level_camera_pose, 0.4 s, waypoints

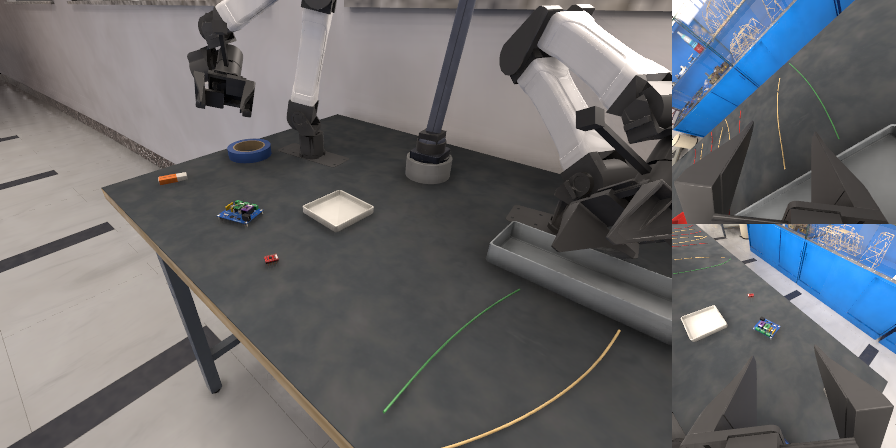R -240 189 747, 0 53 -85, -95 -26 -17, 75. L 285 247 335, -66 47 -59, -16 68 72, 75. Camera 360, -1 55 84, 100 2 0
R440547437500553415405474483075 L571562334434547441484568572075

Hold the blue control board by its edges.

R440547437501553415406471481075 L570561334433548444488568572069
